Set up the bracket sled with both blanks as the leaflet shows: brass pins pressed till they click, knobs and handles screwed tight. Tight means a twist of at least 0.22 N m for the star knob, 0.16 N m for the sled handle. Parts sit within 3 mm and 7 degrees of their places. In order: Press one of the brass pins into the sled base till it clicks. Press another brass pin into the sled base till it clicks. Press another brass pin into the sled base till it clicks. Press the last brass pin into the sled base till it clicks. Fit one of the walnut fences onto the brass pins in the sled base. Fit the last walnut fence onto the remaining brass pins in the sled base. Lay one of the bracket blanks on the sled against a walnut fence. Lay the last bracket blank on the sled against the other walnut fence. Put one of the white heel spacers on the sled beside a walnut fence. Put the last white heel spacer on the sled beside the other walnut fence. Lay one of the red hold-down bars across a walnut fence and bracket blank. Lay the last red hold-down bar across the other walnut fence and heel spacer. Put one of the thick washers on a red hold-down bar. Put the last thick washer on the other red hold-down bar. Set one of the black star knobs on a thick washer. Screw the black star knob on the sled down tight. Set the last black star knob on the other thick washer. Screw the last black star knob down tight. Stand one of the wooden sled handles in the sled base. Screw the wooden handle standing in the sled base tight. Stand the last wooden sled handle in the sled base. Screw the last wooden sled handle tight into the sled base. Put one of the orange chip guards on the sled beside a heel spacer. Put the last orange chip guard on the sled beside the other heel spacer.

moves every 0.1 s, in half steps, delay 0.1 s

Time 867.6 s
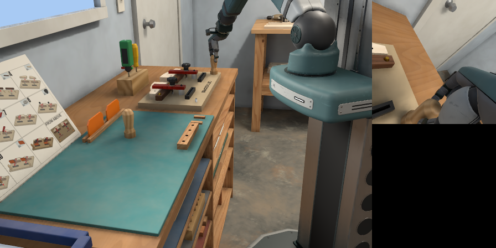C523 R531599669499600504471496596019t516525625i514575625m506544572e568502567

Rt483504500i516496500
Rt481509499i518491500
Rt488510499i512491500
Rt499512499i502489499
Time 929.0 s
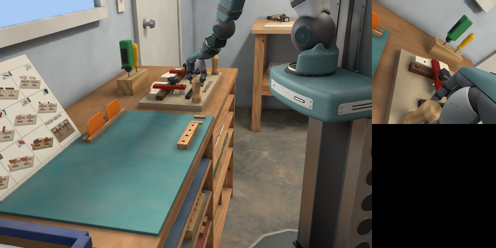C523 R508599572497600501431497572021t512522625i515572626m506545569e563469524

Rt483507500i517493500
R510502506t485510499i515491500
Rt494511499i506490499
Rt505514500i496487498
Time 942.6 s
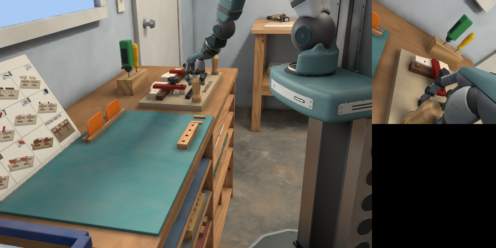C523 R508599572497600501431497572006t498532625i532562625m506545569e563469524

Ri492488496
Rt514510499i492488496
Rt514511498i491488496
Rt514513497i491487495
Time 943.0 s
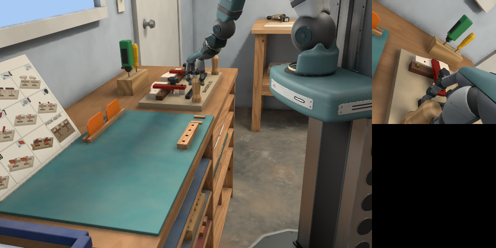C523 R508599572497600501431497572010t501530625i529563626m506545569e563469524

Rt515514496i492487495
Rt514516495i493486495
Rt513517495i494485495
hold
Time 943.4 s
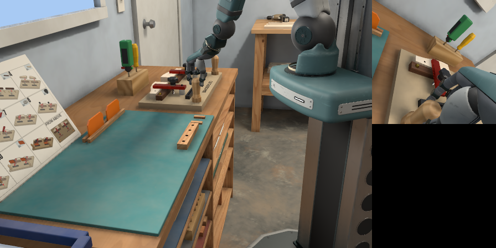C523 R508599573497600501431497572016t510526625i520568626m506545569e563469524

Rt503500499i496501499
Rt501497499i498503500
Rt500495499i499505500
R510500506t497497500i502503500
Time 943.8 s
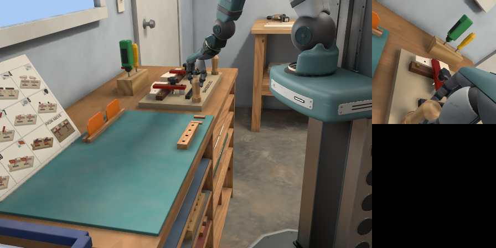C523 R508599572497600501431497572020t515523625i515571626m507545569e563469524

Rt490499500i509500500
Rt484505500i515495500
Rt483509500i517492500
Rt490510499i511491499
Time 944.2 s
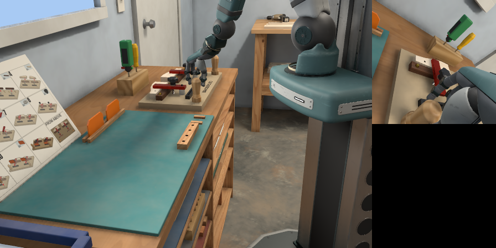C523 R508599572497600501431497572020t503523625i526571626m506545569e563469524

Rt500512500i501489498
Rt510515500i493485497
Rt513516499i491484496
Rt514511500i492488497
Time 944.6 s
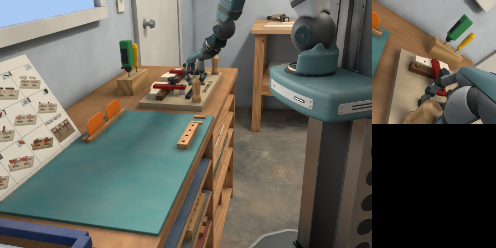C523 R508599572497600501431497572006t498532625i532562625m506545569e563469524

Rt514510499i492488495
Rt515510498i491488495
R510502506t516512497
Rt516513496i492487495
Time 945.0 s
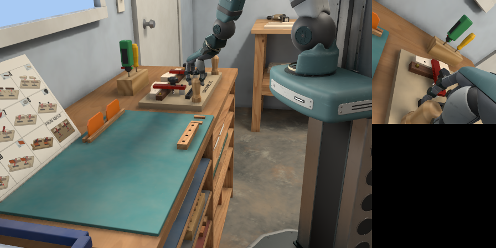C523 R508599572497600501431497572010t501529625i528564626m506545569e563469524

Rt515514496i492486495
Rt515516495i493486495
Rt513517495i494484495
Rt511518495
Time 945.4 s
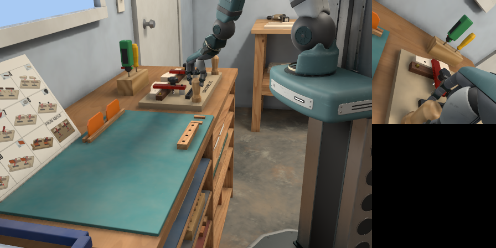C523 R507599572497600501431497572016t510526625i519568626m506545569e563469524

Rt503498500i497502500
Rt500495500i499505500
Rt498495500i501505500
Rt492498500i506502500
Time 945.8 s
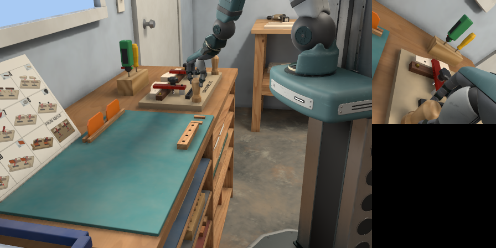C523 R508599572497600501431497572019t515523625i515571626m507545569e563469524

Rt486502500i513497500
Rt482507500i517493500
Rt486510499i513491499
Rt496511500i505490499
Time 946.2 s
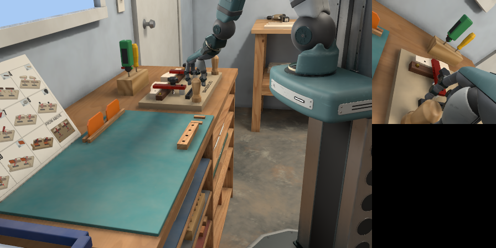C523 R508599572497600501431497572018t499524625i530569626m506545569e563469524

Rt507515499i496486497
Rt513517499i491484496
Rt515511500i492488496
hold
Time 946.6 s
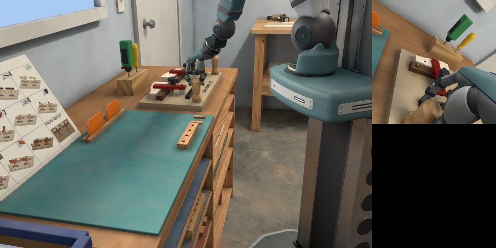C523 R508599572497600501431497572005t498533624i531561625m506545569e563469524

Rt515510499i493488496
Rt515511497i493488495
Rt515512497i492487495
Rt515513496i492487495
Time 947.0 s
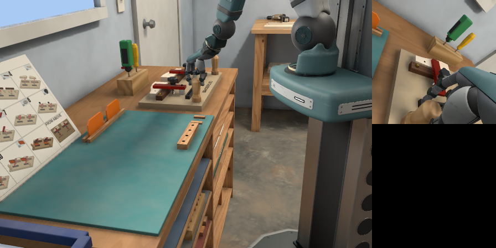C523 R508599573497600501431497572010t502529625i527564626m506545569e563469524

Rt515515496i492486495
Rt514516495i493485495
Rt513517495
Rt505499500i496502500
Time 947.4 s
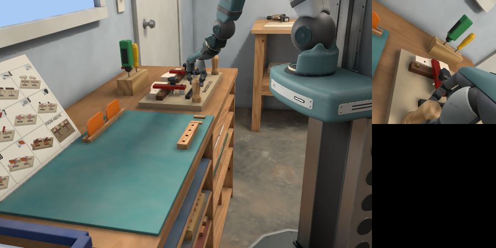C523 R507599573497600501431497572016t511525625i517568626m506545569e563469524

Rt502497500i499504500
Rt500495500i500505500
Rt496497499i504503499
Rt489500500i511500500
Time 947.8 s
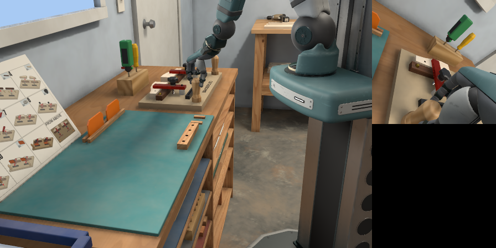C523 R508599572497600501431497572022t514522625i515572626m507545569e563469524

Rt483506500i516495500
Rt483509499i515492500
Rt491510499i508490499
Rt503513499i499488498
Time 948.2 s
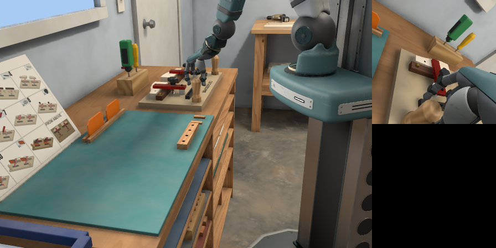C523 R508599572497600501431497572014t496527625i532567626m506545569e563469524

Rt511516499i492484496
Rt513516499i491484496
Rt514510500i492488497
Rt515510499i493488496
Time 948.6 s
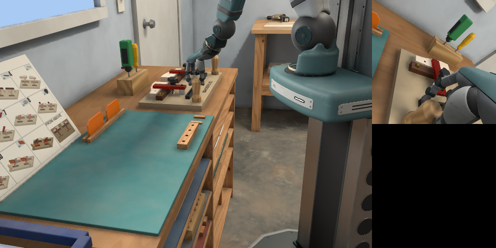C523 R508599572497600501431497572005t498533624i531562625m506545569e563469524

Rt515511498i492488495
Rt515512497i492488495
Rt515513496i491487494
Rt515515496i492487495
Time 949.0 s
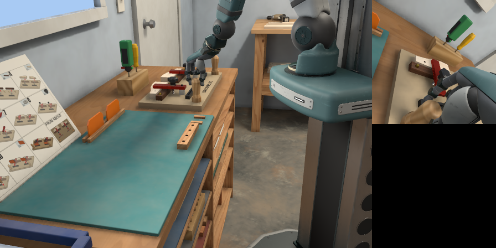C523 R507599572497600501431497572012t503528625i525565626m506545569e563469524

Rt514516495i494485495
Rt512517495i496484495
Rt510518495
Rt503498500i498503500
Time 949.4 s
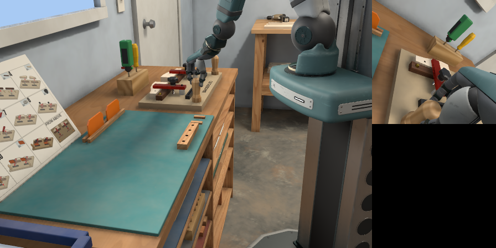C523 R508599573497600501431497572016t513525625i516568626m507545569e563469524

Rt501495499i500505500
Rt498495499i502505500
Rt491498500i508502500
Rt484503500i514497500
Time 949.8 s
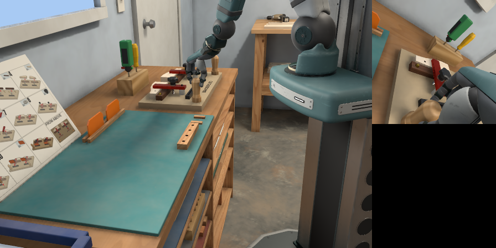C523 R508599572497600501431497572023t514521624i516573626m507545569e563469524

Rt482508500i517492500
Rt488510500i512491500
Rt499512500i503489499
Rt509515499i494486497
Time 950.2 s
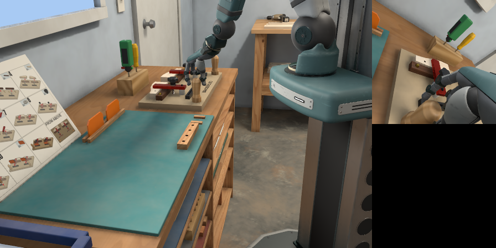C523 R508599572497600501431497572012t495528625i534566626m506545569e563469524

Rt513517498i491483495
Rt515511500i492488496
Rt514510499i492488496
Rt515510499i492489496
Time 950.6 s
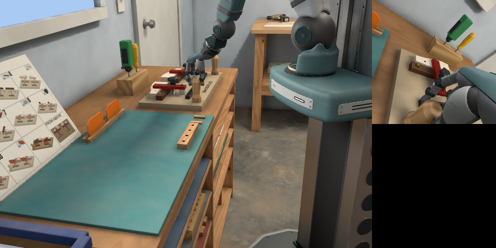C523 R508599572497600501431497572007t500532625i531562625m506545569e563469524

Rt514512497i492488495
Rt514513496i492488495
Rt514515495i492487494
Rt513516495i492486495
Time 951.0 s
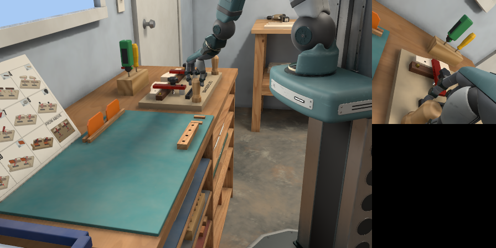C523 R508599572497600501431497572014t507527625i525566626m506545569e563469524

Rt511517495i494485495
Rt509518495
Rt500499499i496502500
Rt498496499i498505500
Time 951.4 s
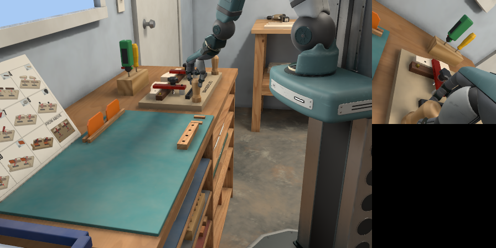C523 R507599572497600501431497572016t517525625i516568626m506545569e563469524

Rt497495499i499505500
Rt493497500i505503500
R510502506t487501500i512499500
Rt482507500i516494500
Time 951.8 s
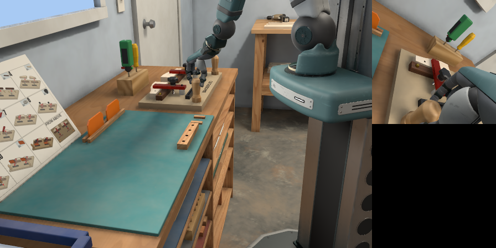C523 R508599572497600501431497572024t512521625i517573626m506545569e563469524

Rt484509500i515491500
Rt494511500i507490500
Rt505514500i497487498
Rt512517499i491484496
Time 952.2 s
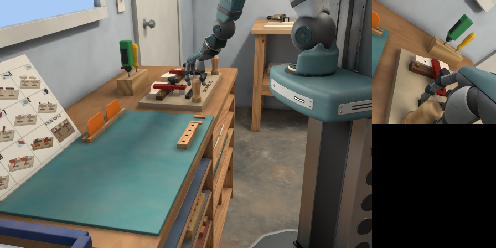C523 R508599572497600501431497572009t496530625i533564626m506545569e563469524

Rt515511500
Ri493488496
Rt515510499i493488495
Rt515511498i492488495
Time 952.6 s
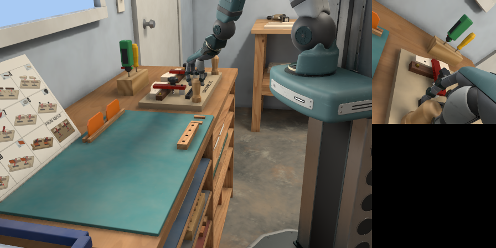C523 R508599573497600501431497572008t500531625i530562626m506545569e563469524

Rt515512497i491488495
Rt515513496i491487495
Rt515515496i492486495
Rt514516495i494485495
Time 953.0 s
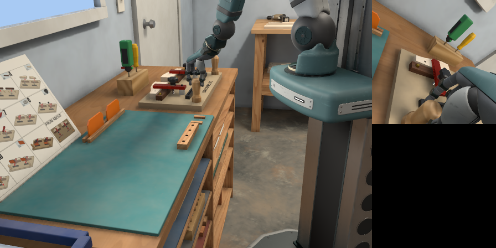C523 R507599572497600501431497572014t506527625i522567626m506545569e563469524

Rt512518495
Rt505500499i497501499
Rt502497500i498503500
Rt501495500i499505500
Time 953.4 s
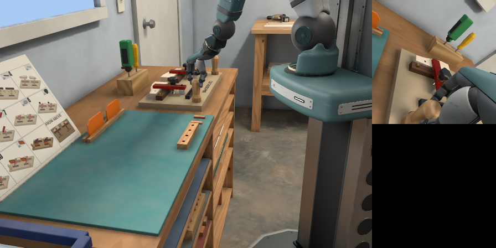C523 R508599572497600501431497572018t514524625i515570626m507545569e563469524

Rt497497500i502503500
Rt490499500i509500500
Rt484504500i516495500
Rt483508499i517492500
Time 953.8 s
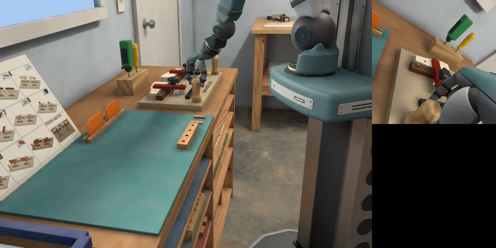C523 R508599572497600501431497572023t509521625i520573626m506545569e563469524

Rt489510499i510491499
Rt500513499i500489498
Rt510516500i493485497
Rt513517499i491484496
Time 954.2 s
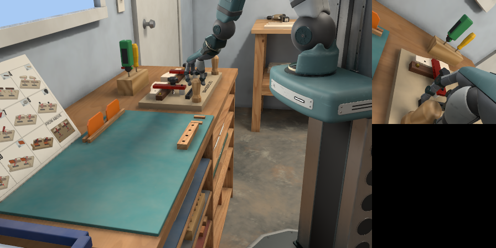C523 R508599572497600501431497572007t496532624i532562625m506545569e563469524

Rt515510500i493488497
Rt515510499i492488496
Rt516510498i492488495
Rt515512497i492488495
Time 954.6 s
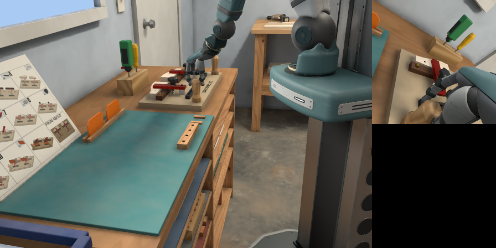C523 R508599573497600501431497572008t500530625i529563626m506545569e563469524

Rt515513496i492488494
Rt515514496i492487495
Rt515516495i493486495
Rt513517495i495485495
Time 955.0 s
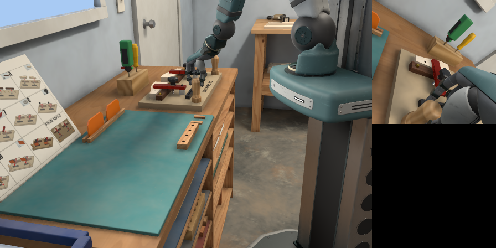C523 R507599573497600501431497572015t507526625i521567626m506545569e563469524

Rt511518495
Rt503498500i497502500
Rt501495499i499505500
Rt499495499i501505500
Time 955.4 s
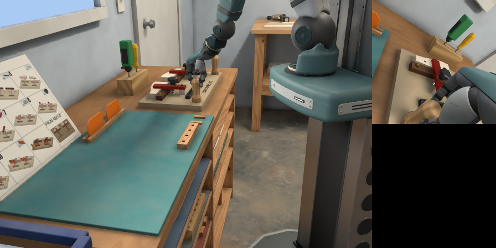C523 R508599572497600501431497572018t514524625i515570626m507545569e563469524

Rt494498500i507502500
Rt486502500i513498500
Rt483507500i517493500
Rt486510500i513491500
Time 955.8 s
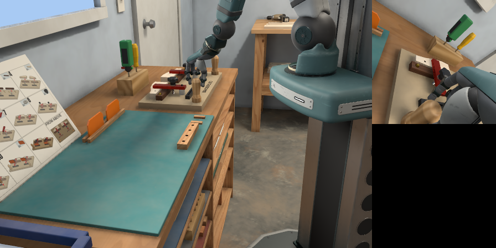C523 R508599572497600501431497572021t505522625i524572626m506545569e563469524

Rt496511500i505490499
Rt506515500i495486498
Rt513517499i491484496
Rt515511500i492488496
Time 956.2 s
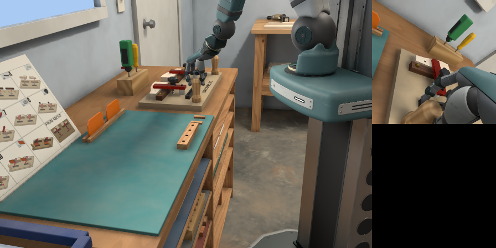C523 R508599572497600501431497572006t497532625i532562625m506545569e563469524

hold
Rt514510498i492488495
Rt514512497i492488495
Rt514513496i492488495
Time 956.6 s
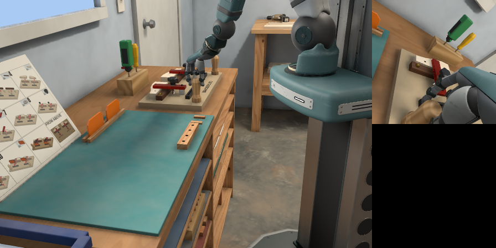C523 R508599572497600501431497572010t502529626i529563626m506545569e563469524

Rt514515496i492487495
Rt513516495i493486495
Rt511517495i493485495
Rt509518494
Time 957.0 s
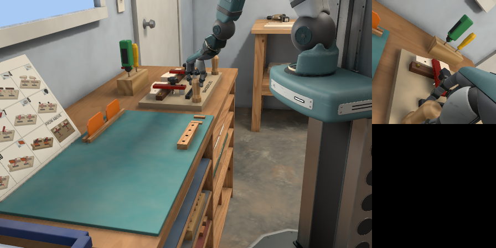C523 R507599572497600501431497572015t511525626i521567626m506545569e563469524

Rt501500499i495502500
Rt498497499i498504500
Rt497495500i499505500
Rt494497500i504503500
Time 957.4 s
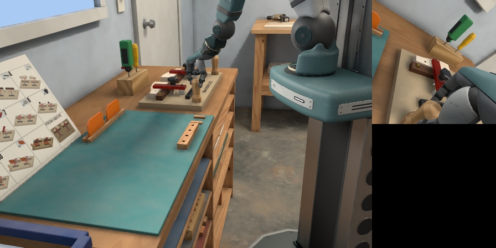C523 R507599572497600501431497572019t517524625i514570626m507545569e563469524

Rt488500500i511500500
Rt483506500i516495500
Rt483509499i516492500
Rt492510499i509491499
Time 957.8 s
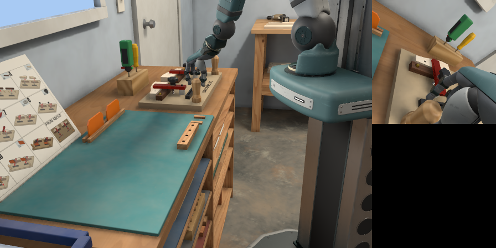C523 R508599572497600501431497572019t501523625i527570626m506545569e563469524

Rt503513500i499488498
Rt511516499i492484496
Rt513516499i491484496
Rt514510500i492488497
